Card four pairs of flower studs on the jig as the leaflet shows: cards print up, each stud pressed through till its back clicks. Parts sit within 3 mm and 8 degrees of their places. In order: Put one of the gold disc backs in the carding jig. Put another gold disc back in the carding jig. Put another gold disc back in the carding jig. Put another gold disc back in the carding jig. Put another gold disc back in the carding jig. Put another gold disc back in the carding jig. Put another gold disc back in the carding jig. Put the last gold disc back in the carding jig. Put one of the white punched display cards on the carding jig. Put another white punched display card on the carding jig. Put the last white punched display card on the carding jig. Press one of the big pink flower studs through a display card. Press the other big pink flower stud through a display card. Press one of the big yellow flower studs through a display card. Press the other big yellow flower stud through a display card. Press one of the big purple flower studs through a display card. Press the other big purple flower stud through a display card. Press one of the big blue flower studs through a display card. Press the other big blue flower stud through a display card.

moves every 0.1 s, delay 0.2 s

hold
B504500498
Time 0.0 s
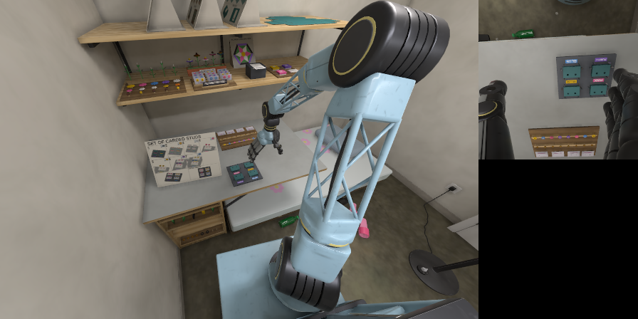C546 R538657414500600500402500478152t500408676i530590678m500590678r470590678e557515327

B513500495
B519500492
B515500494
hold
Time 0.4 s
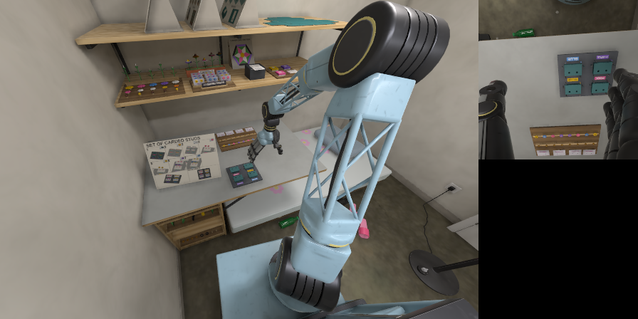C546 R538657414500600501402500478152t500408676i530590678m500590678r470590678e557515326

B502500499
hold
B503500499
B504500498
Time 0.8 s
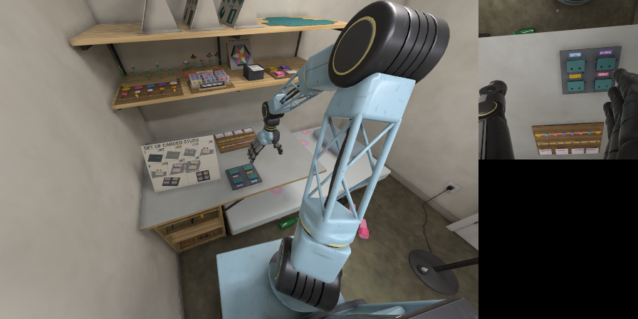C546 R538657414500600500402500478152t500408676i530590678m500590678r470590678e557515327

B505500498
B506500498
B507500497
B508500496
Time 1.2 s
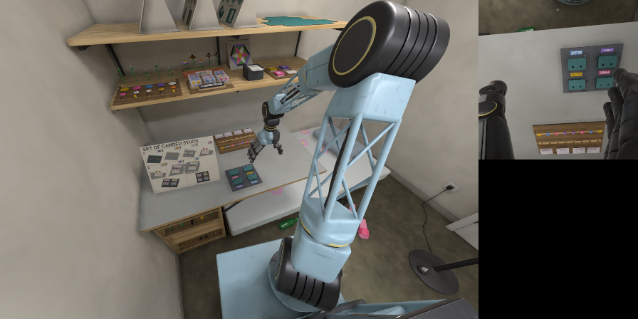C546 R538657414500600500402500478152t500408676i530590678m500590678r470590678e557515327

B508500496
B509500496
B510500496
B510500496
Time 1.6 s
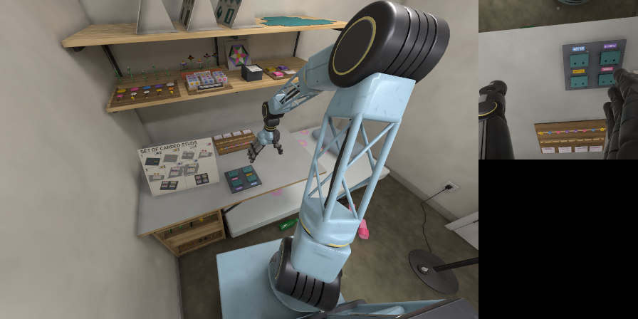C546 R538657414500600500402500478152t500408676i530590678m500590678r470590678e557515327

B510500496
B511500496
B511500496
B511500495
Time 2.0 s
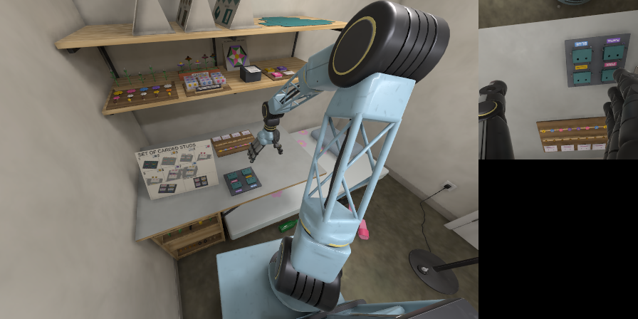C546 R538657414500600500402500478152t500408676i530590678m500590678r470590678e557515327

B511500495
B511500495
B510500496
B510500496
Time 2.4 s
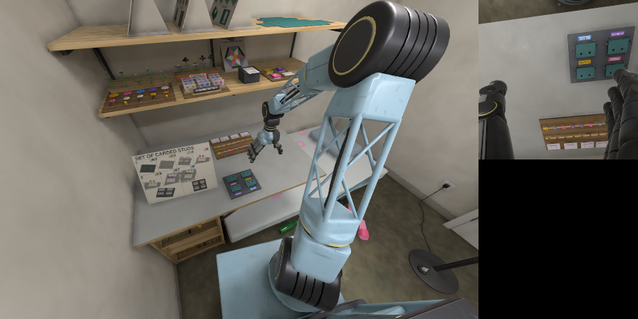C546 R538657414500600500402500478152t500408676i530590678m500590678r470590678e557515327

B510500496
B509500496
B508500497
B508500497
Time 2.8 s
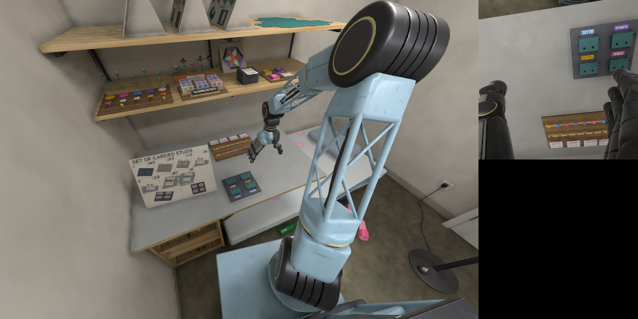C546 R538657414500600500402500478152t500408676i530590678m500590678r470590678e557515326

B507500497
B506500497
B505500498
B504500499
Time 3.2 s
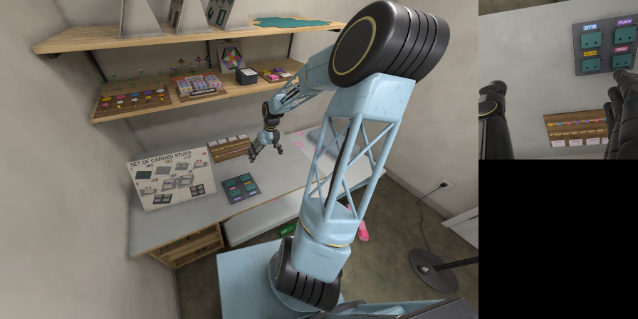C546 R538657414500600500402500478152t500408676i530590678m500590678r470590678e557515327

B503500499
hold
hold
B501500500
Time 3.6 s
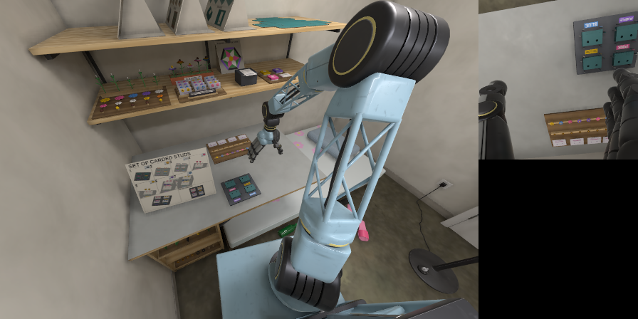C546 R538657414500600500402500478152t500408676i530590678m500590678r470590678e557515327

hold
hold
B501500500
B502500499
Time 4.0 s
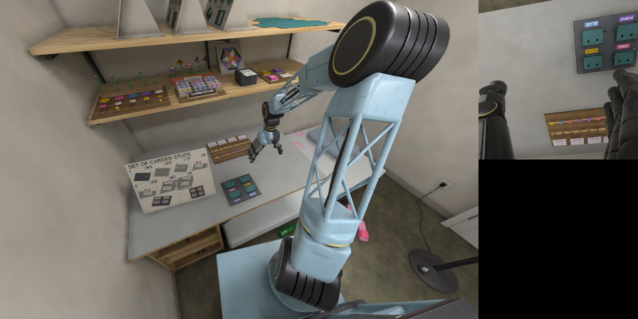C546 R538657414500600500402500478152t500408676i530590678m500590678r470590678e557515327

hold
B502500499
B503500499
B503500499
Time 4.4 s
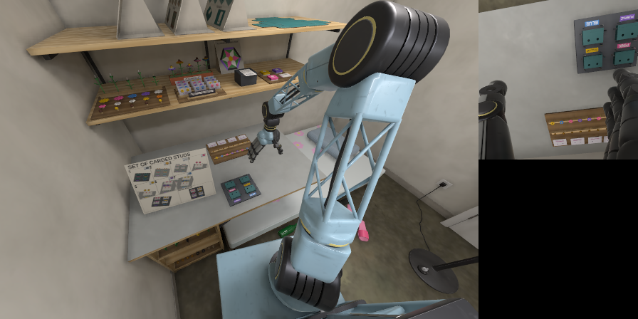C546 R538657414500600500402500478152t500408676i530590678m500590678r470590678e557515327

B503500498
B503500498
B504500498
B504500499
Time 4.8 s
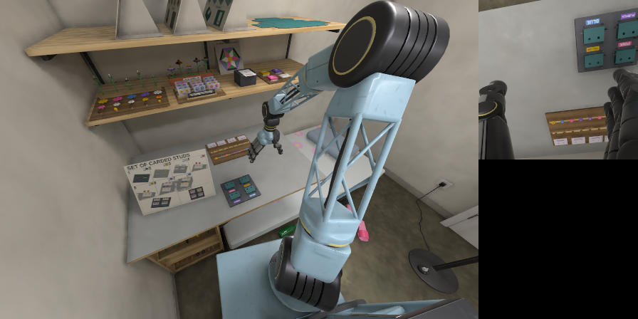C546 R538657414500600500402500478152t500408676i530590678m500590678r470590678e557515327

B505500498
B505500498
B505500498
B505500498
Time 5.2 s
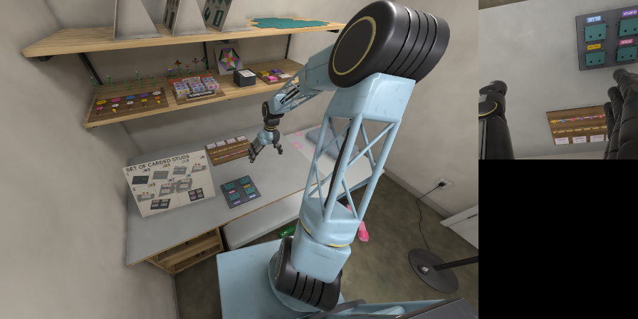C546 R538657414500600500402500478152t500408676i530590678m500590678r470590678e557515327

B505500498
B505500498
B505500498
B505500498
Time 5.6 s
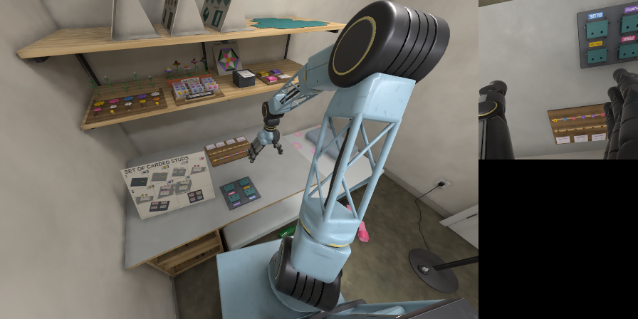C546 R538657414500600500402500478152t500408676i530590678m500590678r470590678e557515327

B506500498
B506500497
B505500497
B505500498
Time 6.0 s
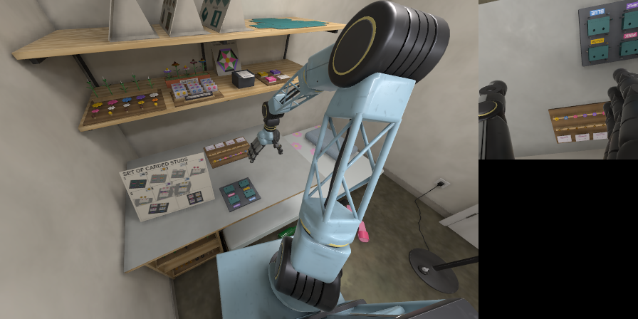C546 R538657414500600500402500478152t500408676i530590678m500590678r470590678e557515327

B506500498
B506500498
B505500498
B505500498
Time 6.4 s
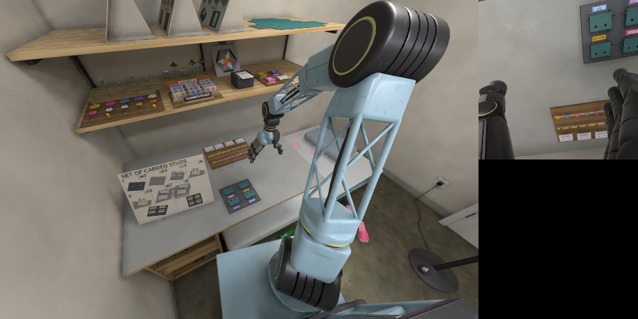C546 R538657414500600500402500478152t500408676i530590678m500590678r470590678e557515327

B505500498
B505500498
B505500498
B505500498
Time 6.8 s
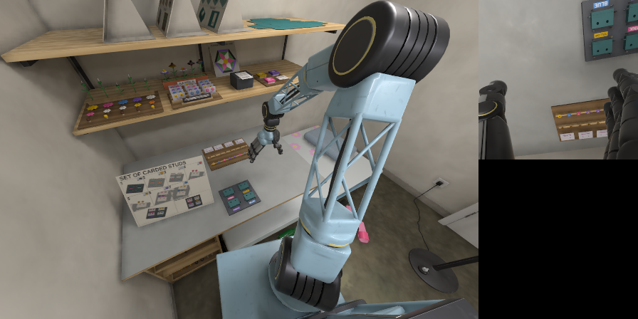C546 R538657414500600500402500478152t500408676i530590678m500590678r470590678e557515327

B504500498
B504500498
B504500498
B503500498
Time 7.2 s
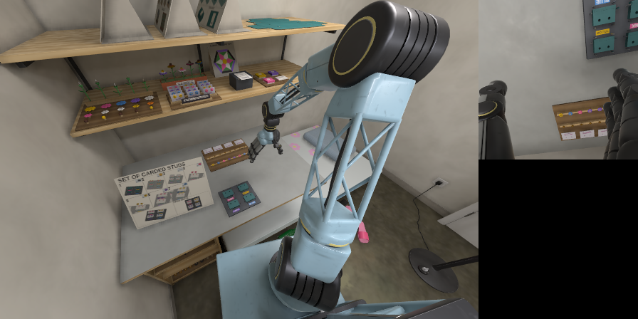C546 R538657414500600500402500478152t500408676i530590678m500590678r470590678e557515327

B503500499
B503500499
B503500499
hold
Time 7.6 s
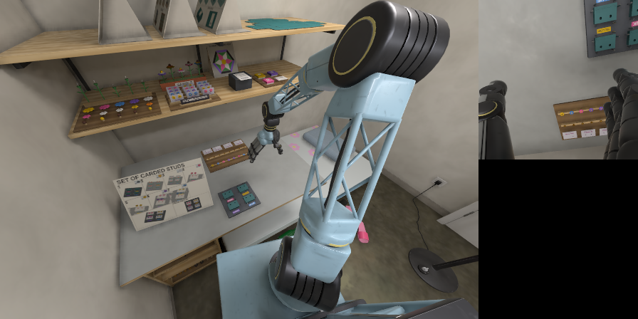C546 R538657414500600500402500478152t500408676i530590678m500590678r470590678e557515327

B502500500
hold
B501500499
hold
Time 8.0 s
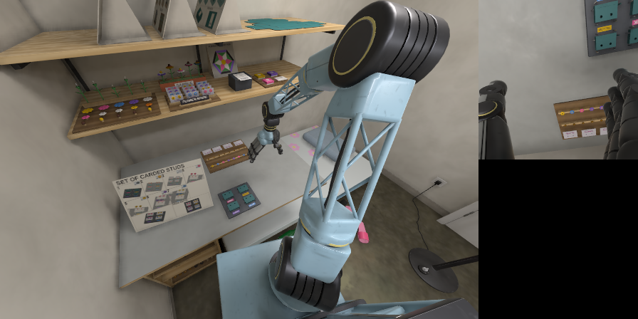C546 R538657414500600500402500478152t500408676i530590678m500590678r470590678e557515327

hold
B506500498
B516500494
B523500491
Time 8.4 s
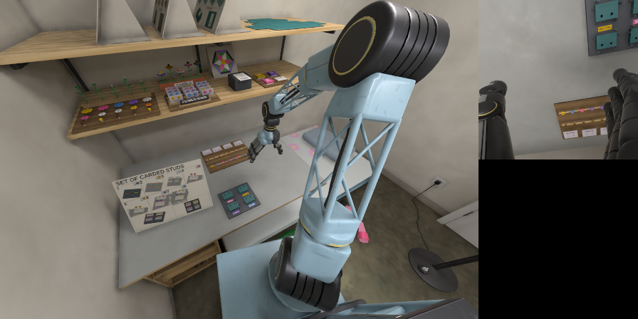C546 R538657414500600500402500478152t500408676i530590678m500590678r470590678e557515327

B519500492
hold
hold
hold
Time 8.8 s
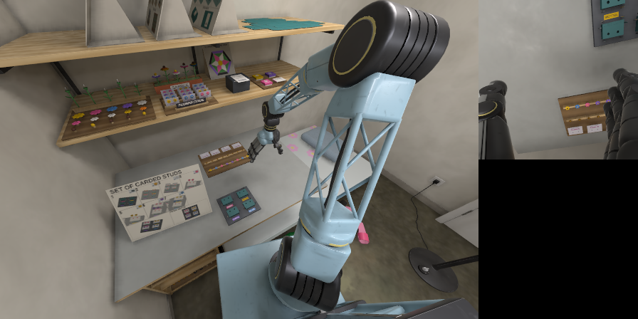C546 R538657414500600500402500478152t500408676i530590678m500590678r470590678e557515327

hold
hold
hold
Ri500502499r500502499
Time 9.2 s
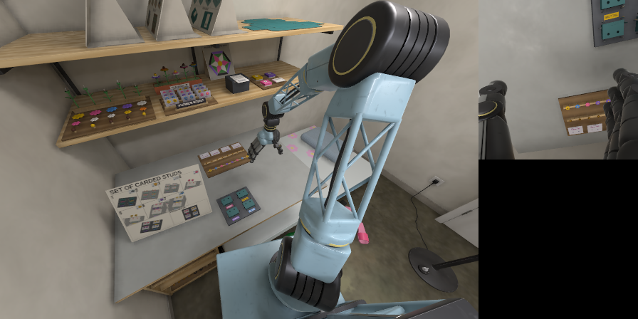C546 R538657414500600500402500478152t500408676i530590678m500590678r470590678e557515327

Ri500509496r500509496
Ri500517491r500517491
Ri500523488r500523488
Ri500520488r500520488
Ri500516489r500516489
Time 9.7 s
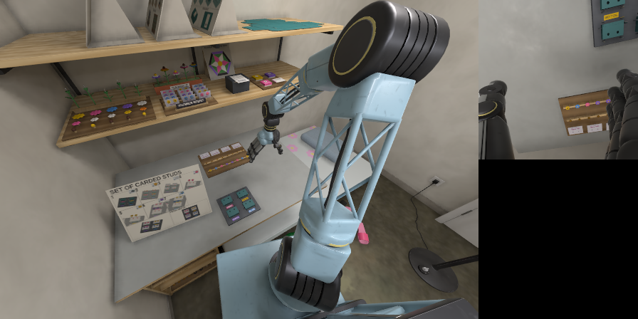C546 R538657414500600500402500478152t500408676i530601673m500590678r470601673e557515327

hold
hold
Ri500505496r500505496
R499499502t500503500i500507494m500498500r500506494
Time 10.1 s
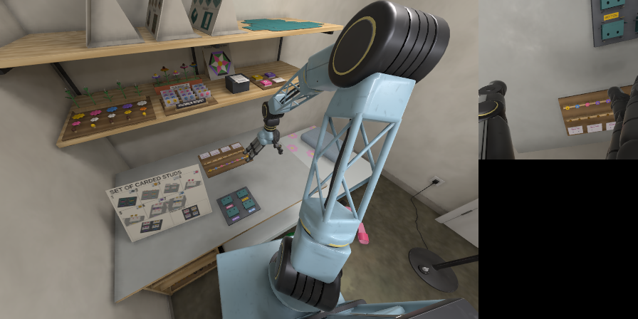C546 R538657414500600500402500478152t500407676i530618663m500590678r470618663e557515327

R496498506500501500500t500506500m500494500
R493497509500502500500t500509500i500504496m500491500
R492496512500503501500t500510500m500490500
R491495513500503501500t500510499m500490499
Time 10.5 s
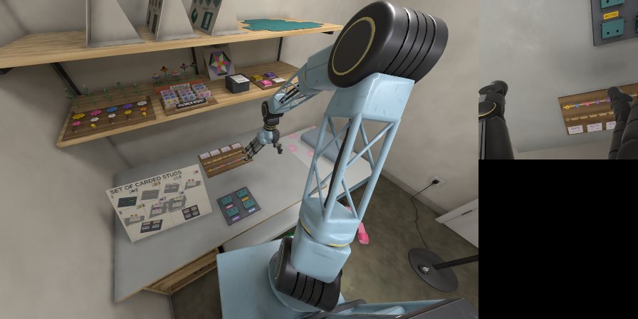C546 R537657415500600500402500479152t500410676i530623658m500588678r470620661e557515328

R491496512500503501500t500509499m500489499
R491496512t500507500m500489500
R492496512500502500500t500506500m500489500
R492495513500503500500t500506500m500489500
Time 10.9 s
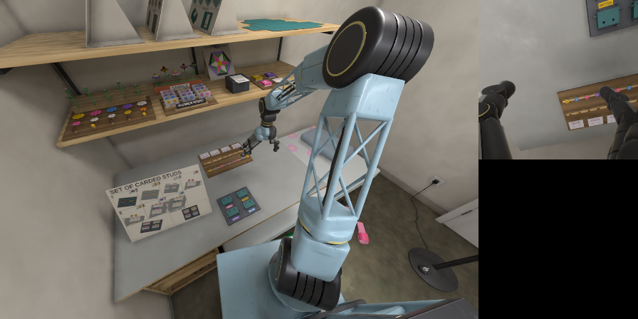C546 R534655420499600500401499483129t500422676i530625657m500574678r470619662e556516331

R491496513500503501500t500507500m500489500
R491495512500503501500t500508500m500489500
R492496512t500508500m500488500
R492496513500502500500t500509499m500488499
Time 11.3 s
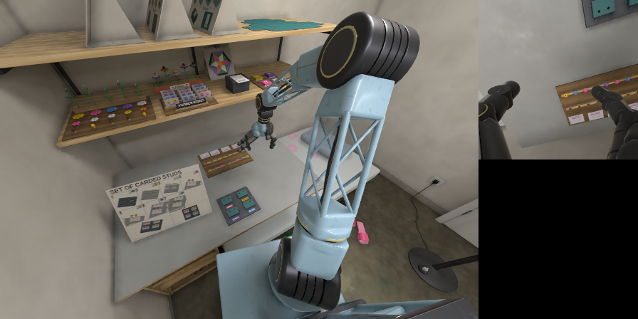C546 R530653426499600500401499487109t500429676i530625657m500561678r470619662e555518334

R491497513500503501500t500509500m500488494
R491497512500503501500t500509500m500488489
R492496512500503501500t500509500m500489485
R491497512500503500500t500510500m500490488
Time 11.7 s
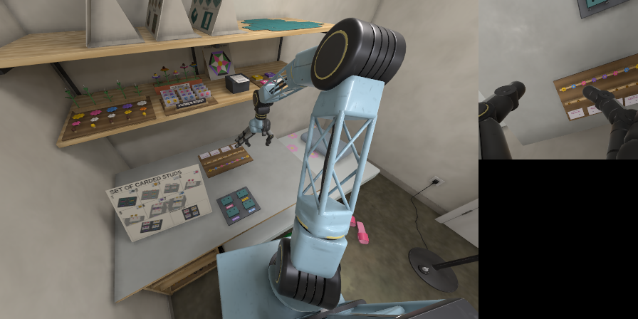C546 R526651432497600500400497492082t500439676i530625657m500544675r470619662e554521339

R491497513500503500500t500510499m500490492
R491497513500502501500t500510495m500490497
R491496513501502501500t500511490m500491499
R491497512501503501500t500511485m500490500
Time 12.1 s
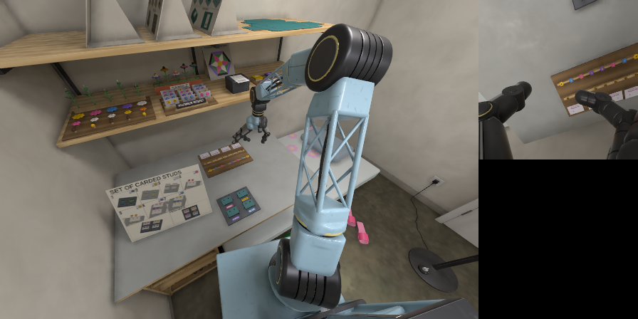C546 R522650437497600499400497496059t500449676i530625657m500531661r470619662e552523342

R490497512500503500500t500510486m500495500
R491498513500503500500t500510490m500495500
R492498513500503501500t500508496m500496500
R491497512t500507499m500496500
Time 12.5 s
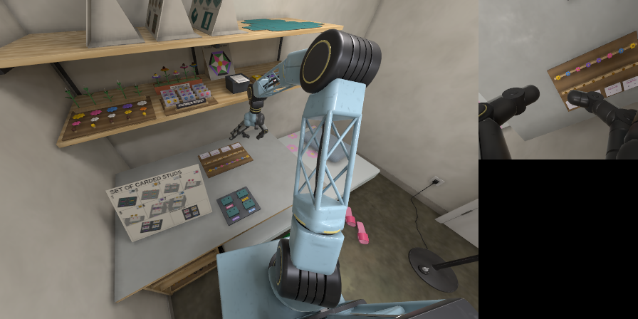C546 R519648442496600500400496499036t500462662i530625657m500522660r470619662e551525345

R491497512500502501500t500506501
R492497512500503500500t500506501
R495499509t500505500
R497499505501501500500t500505500
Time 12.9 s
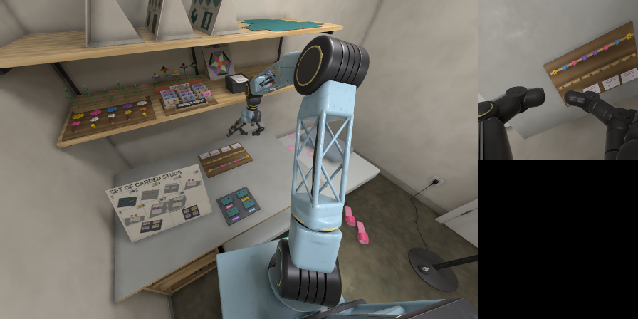C546 R515647448495600500400495504023t500471658i530625657m500518660r470619662e549529350

R498499502t500505500
Rt500505500
Rt500501499i500498502m500498499r500504496
Rt500500499i500500501m500500499r500506495
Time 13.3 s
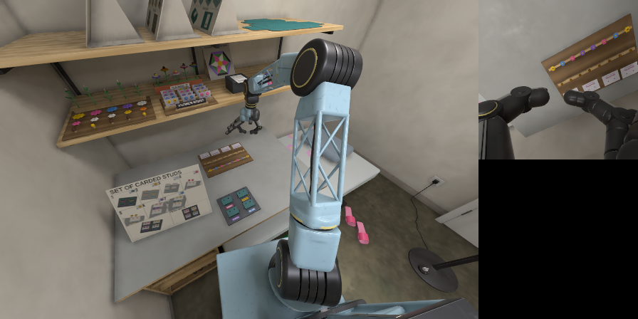C546 R513647450495600500400495505017t500477658i530625657m500518660r470619662e548529350

R501500500t500502500m500501500
R500504500t500502500m500501500r500503497e502505501
R500511500r500503497e501512501
R500517500i500501499e500518500
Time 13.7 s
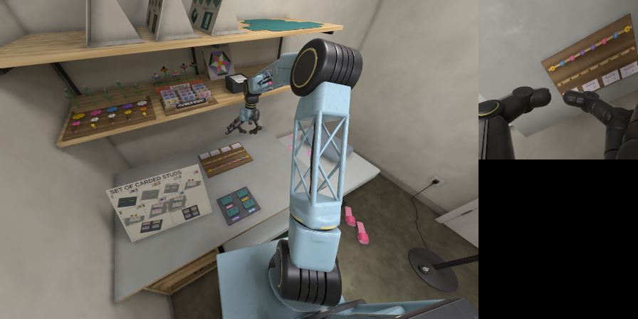C546 R513647450495600501400495505016t500478658i530625657m500517659r470622660e548529350

R499522500e500521501
R500526500e500523502
R500526500e500523502
R500523500e500522501
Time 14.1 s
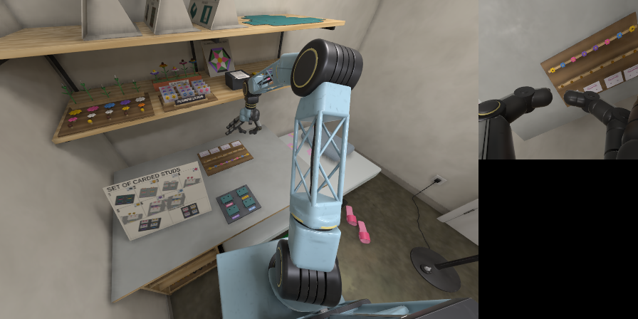C546 R513647450495600501400495505015t500480658i530623658m500518660r470624657e548530351

R500520500e500521500
R500521500e500521500
R500519500e500520500
R500519500e500520500
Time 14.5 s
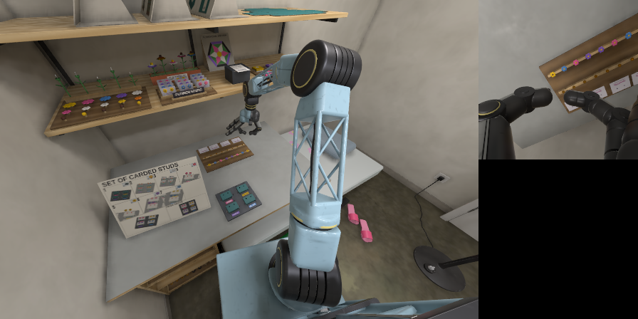C546 R513649451495600501400495505015t500480658i530623658m500518660r470624657e548530351

R500520500e500520500
R500521500e500520500
R500519500e500520500
R500519499e500520499
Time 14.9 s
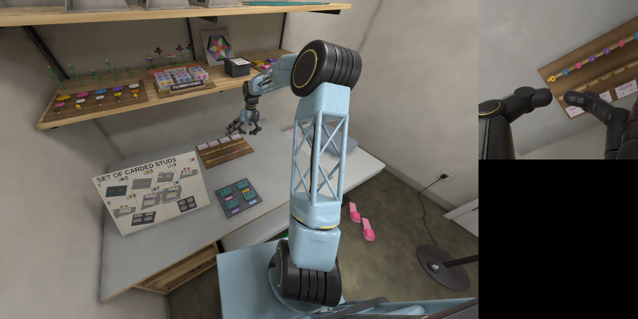C546 R513649451495600501400495505015t500480658i530623658m500518660r470624657e548531351

R500520500e500521499
R500520500e500521500
R500518500e500520499
R500513500e500517498
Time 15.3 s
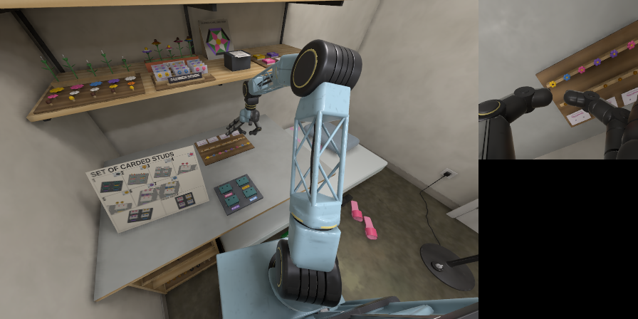C546 R513648450495600501400495505015t500480658i530623658m500518660r470624657e548530351

R500506500e500510498
Re500503499
hold
hold
